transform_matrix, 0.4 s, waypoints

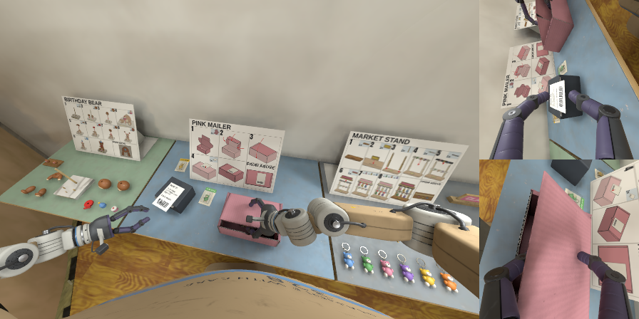R 316 -31 101, 40 45 -80, 91 -10 40, 68, tips 0 -47 146, 0 38 146. L 301 357 111, 53 -76 -37, -38 17 -91, 30, tips 0 24 146, 0 -23 146. Base. Camera 90 5 692, 64 2 -76, 3 -100 0
right matrix: -0.099 0.910 0.404 0.316 0.889 -0.101 0.447 -0.031 0.447 0.403 -0.798 0.101; gripper: 0.068; thumb: 0.000 -0.047 0.146; index: 0.000 0.038 0.146
left matrix: -0.757 -0.382 0.531 0.301 -0.623 0.175 -0.762 0.357 0.198 -0.908 -0.370 0.111; gripper: 0.030; thumb: 0.000 0.024 0.146; index: 0.000 -0.023 0.146
base: 0.000 0.000 0.000

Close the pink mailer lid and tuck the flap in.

right matrix: -0.087 0.920 0.382 0.315 0.886 -0.104 0.453 -0.031 0.456 0.377 -0.806 0.100; gripper: 0.054; thumb: 0.000 -0.046 0.146; index: 0.000 0.036 0.146
left matrix: -0.757 -0.382 0.531 0.301 -0.623 0.175 -0.762 0.357 0.198 -0.908 -0.370 0.112
